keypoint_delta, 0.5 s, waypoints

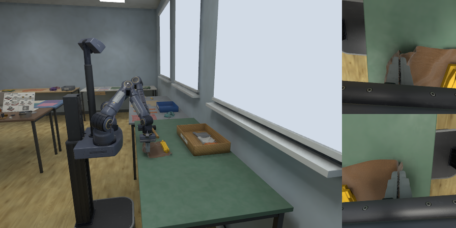R -169 633 1399, 0 100 0, -98 0 -20, 2. L -219 633 1647, 0 100 0, 98 0 20, 2. Base. Camera 688, 0 25 97, 100 0 0

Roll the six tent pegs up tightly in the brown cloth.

R533470507495501499504501500 L534471507493500499502499500 B499500500
